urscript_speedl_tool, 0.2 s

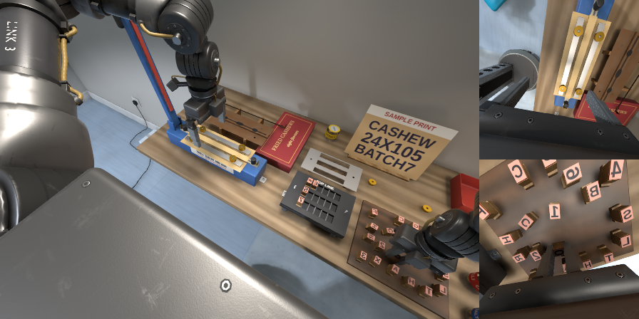R 434 597 114, 0 100 0, 74 0 -67, 19. L -88 412 422, 0 100 0, 53 0 85, 110. Base. Camera 621, 0 80 60, 100 0 0

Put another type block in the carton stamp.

speedl(in_tool([0.003, 0.001, -0.019, 0.00, 0.00, 0.00]), a=5) # right
rq_move(255) # right
speedl(in_tool([0.000, 0.000, 0.000, 0.00, 0.00, 0.00]), a=5) # left
rq_move(0) # left
set_base([0.000, 0.000, 0.00])
